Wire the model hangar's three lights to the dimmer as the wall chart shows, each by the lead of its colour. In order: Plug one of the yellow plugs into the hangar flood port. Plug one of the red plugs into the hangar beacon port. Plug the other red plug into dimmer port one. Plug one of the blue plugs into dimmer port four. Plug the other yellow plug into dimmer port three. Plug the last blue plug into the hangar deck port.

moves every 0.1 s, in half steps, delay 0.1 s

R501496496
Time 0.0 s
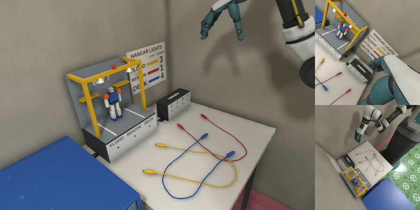C530 R551533411500600500415500552096t515488623i521606624m504606625r487607622l472604602e607548369

Rm500498500
Ri498500500m500481499r500489501l500498501
Ri496500500m500456485r500458494l502476507
Ri495500500m502446462r502437467l506446496
Rm502461457r503451448l507440468
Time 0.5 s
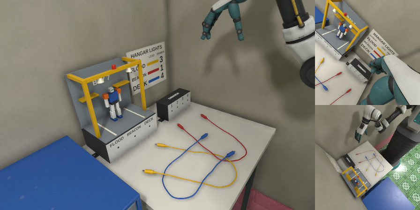C530 R551533411500600500415500552091t515488623i519605624m504582622r487588622l472597606e607548369

Ri498500500m502484470r502479458l505463455
Rl501490466
Rm500499494
Rm500500496r500500498l500502495
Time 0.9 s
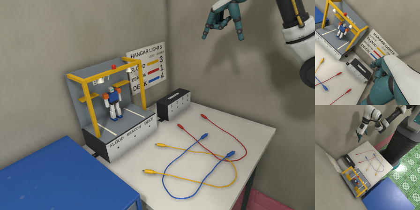C530 R551533411500600500415500552072t515488623i515605624m506544579r490540571l479538566e607548369

Rm500500497r500500498l500501497 B502504504
Rr500500498l501500498 B507515515
Rr500500498 B513529530
B519541542
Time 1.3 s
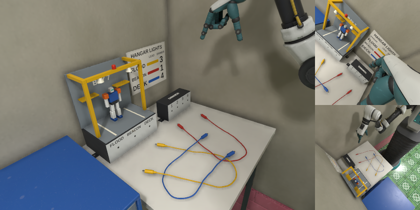C530 R548533409500600499414500551072t515488623i515606624m506544574r490539568l478539560e603548367

B522550551
Rr500501499 B524554555
B523552553
B520546547
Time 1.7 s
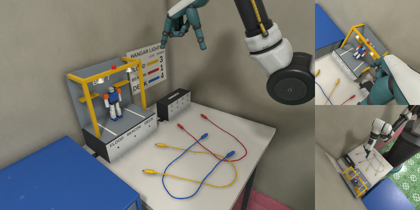C530 R517533387500600500409500540072t515488623i515606624m506544574r490539567l479539560e573548350

B515535536
B509520522
hold
hold
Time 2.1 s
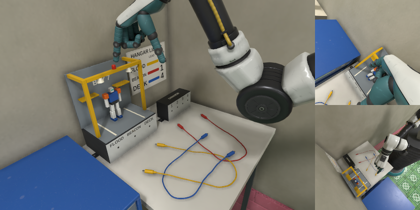C530 R487533361501600500404500529072t515488623i515606624m506544574r490540567l479539560e554548337

hold
hold
hold
hold
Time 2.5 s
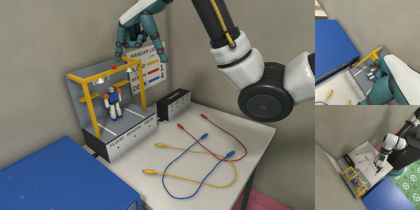C530 R489533363500600499404500528072t515488623i515606624m506544574r490540567l479539560e554548337

hold
hold
hold
R503500500
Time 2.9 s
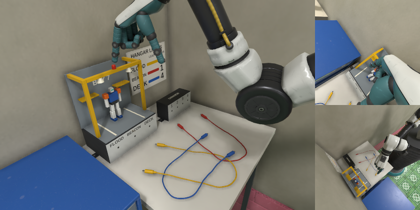C530 R487533362500600500404500528072t515488623i515606624m506544574r490540567l479539560e553548336

R501510496e500512503
R499526494e500528503
R499542494e502546504
R500552497e505554506
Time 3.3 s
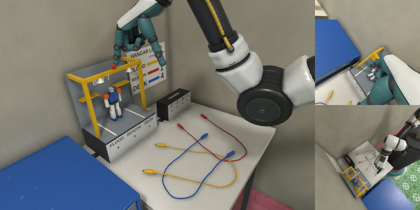C530 R488536362500600500404500528072t515488623i515606624m506544574r490540567l479539560e553550336

R501552498e505554506
R502550497e504552508
R502542497e500548507
R500542497e501548508
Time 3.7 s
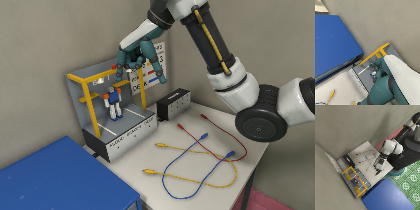C530 R488547362500600500404500528072t515488623i515606624m506544574r490540567l479539560e554561336

R500540497e500546510
R498544499e503548510
R500548500498500499500e501548508
R498550499500500497500e500550507
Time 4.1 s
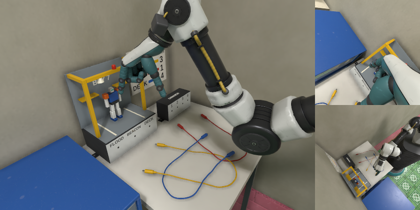C530 R487556362500600500404500528072t515488623i515606624m506544574r490540567l479539560e553571337

R500540497e494544508
R500522497e495528506
hold
R502494497500500500500
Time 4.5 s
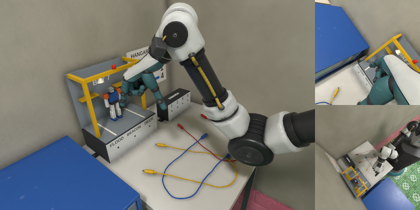C530 R487565362502600499404502528072t515488623i515606624m506544574r490540567l479539560e552579338

hold
hold
R500500497
R500502497500504500500t500509502i500492502
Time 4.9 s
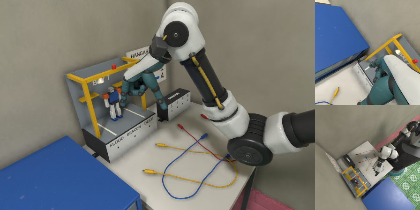C530 R487564362502600499404502528072t515488623i515606624m506544574r490540567l479539560e552579338

R504510495497514500500t500512501i500489501
R508520493495528504500t500513501i500487501
R511532491492544504500t500509497i500488493
R514540491491556506500t500509492i500488487
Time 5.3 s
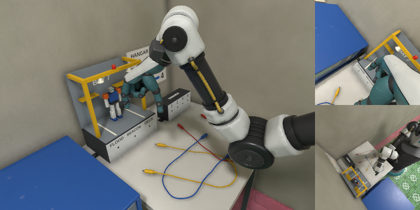C530 R488566362501600497407502537054t515500625i515594625m506544574r490540567l479539560e553581336

R515548489490564507500t501512484i501489484
R515550489490568510500t501510485i501490489
R515552489492570511500t501511490i501490495
R515550489493568512500t501511496i501491499
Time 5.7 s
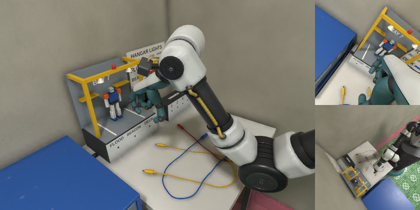C530 R490574361495600492425501566033t516513613i516578610m506544574r490540567l479539560e555589326

R515550489496568512500t500506499
R514550488496568512500i501496500
R515552486498568513500i500498500
R515550486499566514500
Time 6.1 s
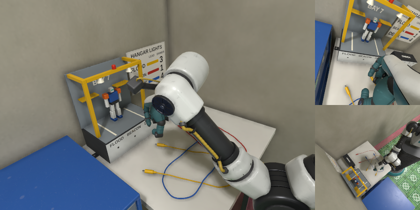C530 R492585359481598493468501595018t517523607i517568608m506544574r490540567l479539560e558595311

R514548488501562513500t501504500
R513540489502556511500t500501499i500498499r500500499
R509530492501544508500t500505499i501494498m500500498r500500498l500501498
R506518495502528504500t500500499i500499500m501500500r500500499l500501500
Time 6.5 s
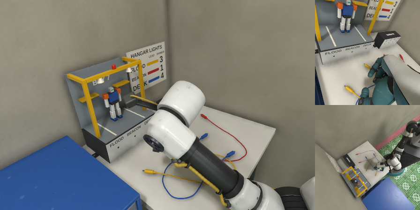C530 R495595357471596503509500600015t517525606i517567608m506544574r490540567l479539560e561598299

R502508497500514503500t500505499i500497499m500500499r500500499l500500499
Rt500500501i499503501m500500501r500500501l500500501
R502498497500500500500
hold
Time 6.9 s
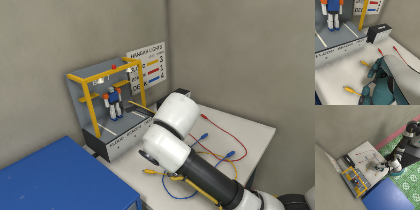C530 R495598357469595507522500597010t517529606i518564607m506544573r490540565l479539559e561599297

Ri500501500
R498510499
R498528499
R499550502
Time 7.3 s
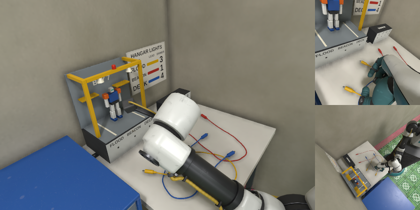C530 R495598357469595507522500598013t517527607i517567608m506544574r490540566l479539560e561599297

R500560503
R498558503
R499546502
R500526500
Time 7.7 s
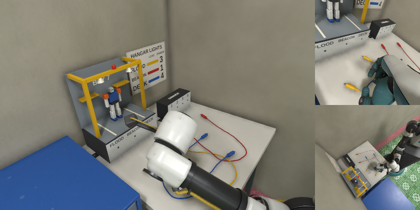C530 R495609358470595507522500598013t517527607i517567608m506544574r490540566l479539560e566601296

hold
hold
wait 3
R501494496
hold
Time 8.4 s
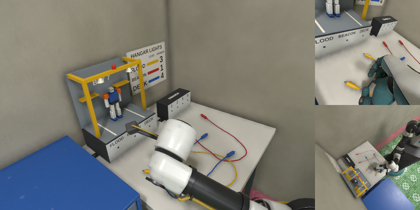C530 R495613358469595507522500598013t517527607i517567608m506544574r490540566l479539560e568602296

R501494496
hold
hold
R487514501
R472532504500502500500
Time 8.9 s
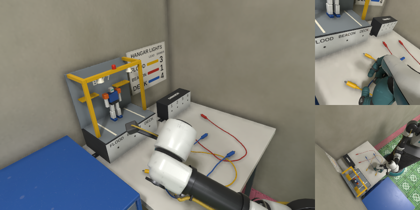C530 R495613358469595507522500598013t517527607i517567608m506544574r490540566l479539560e568602296

R464552508
R467560508500504500500
R479558505
R490544500
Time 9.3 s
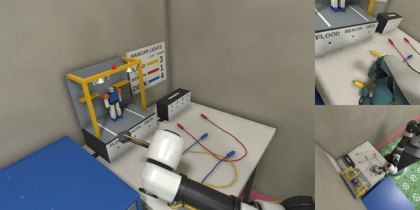C530 R489622359470595507523500597013t517527607i517567608m506544574r490540566l479539560e566601297

R498522499
hold
R502500497
hold
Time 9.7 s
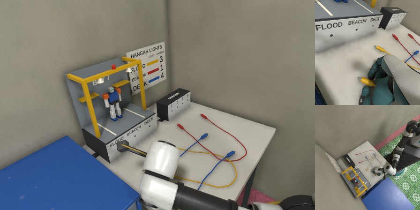C530 R487628360470595507524500597013t517527606i517567608m506544574r490540566l479539560e566601298

hold
Rt500505500i500495500
hold
R501500498501502498500i501495500
Ri501495500
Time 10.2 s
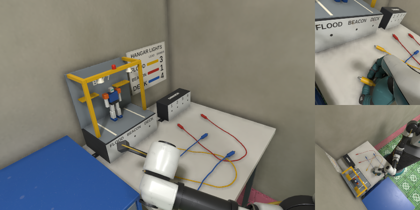C530 R487628359470595507524500597008t518530606i518563608m506544574r490540566l479539560e566601298

R501500498500504500500i501495500
Rt500502500i500495500
Rt500503500i500495500
R500500497500502500500t500500501i499500500
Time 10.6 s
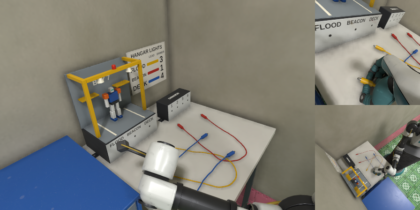C530 R487628360470595508526500597003t518532606i518557608m506544574r490540566l479539560e566601298

Rt500506498i501495497m500500499r500500498l500500499
R501496496500502500500t501512494i502489493m500500497r500500497l500500497
R501480498t502516491i503485490r500500497l501500497
R501456498497502500500m500500497r500500497
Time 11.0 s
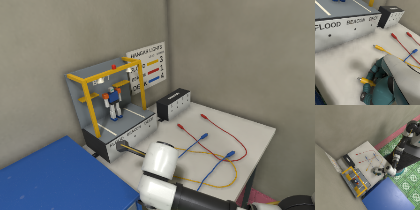C530 R487628359470595508527500596000t518535605i519556607m506544572r490540564l478539558e566601297

R496426499489506505500t501513494i502488494m500500497r500500497l501501498
R493414500482510507500t501508497i501492497m500500497r500500497l501501498
R485424504471520513500m500500497r500500497l500500498
R478450506461528516500t502510495i500490495m500500497r500500497l500500498
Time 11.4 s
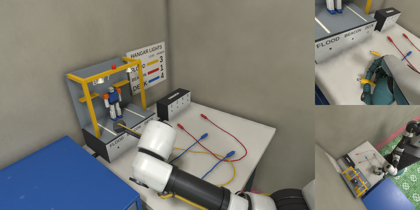C530 R486615359467594502532509594000t517535606i520556608m506544568r490540561l479540555e561599300

R471474509456536520500t502512494i501488493m500500497l500500498
R469492512457536521500t502513493i502487492m500500497r500501498l500501498
R468514516465532521500t503515491i502486490r500501498l500501498
R467530521473526520500t504517490i500485490m500501498
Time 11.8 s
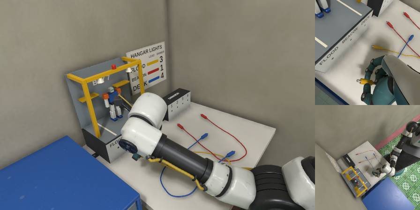C530 R480611361456589487547536581000t517535606i523555608m506544565r490540558l479541553e554593310

R470536520482518514500r500501499l500501499
R477530518489510509500m500501499
R489518509r499502499
Rt502515491i503487491
